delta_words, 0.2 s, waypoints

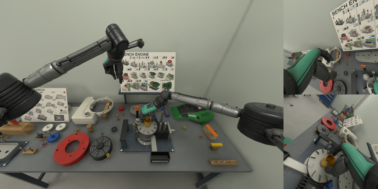R 36 503 396, 1 100 -1, -100 1 3, 38, tips 15 19 124, 23 72 125, 6 73 126, -10 40 61, -21 39 55. L -123 229 450, 0 100 2, 56 1 -83, 41, tips 15 -19 124, 24 -75 125, 6 -75 125, -10 -40 66, -22 -39 59. Base. Head 0 35. Camera 700, 0 59 80, 100 0 0

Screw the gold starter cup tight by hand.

R right 2 down 1 cw 21 close 15t502525493i498486497m500484495r500500498l500500499 L right 0 open 1t500500500i500500500m500500500r500500500l500500500 B500500500 E500500
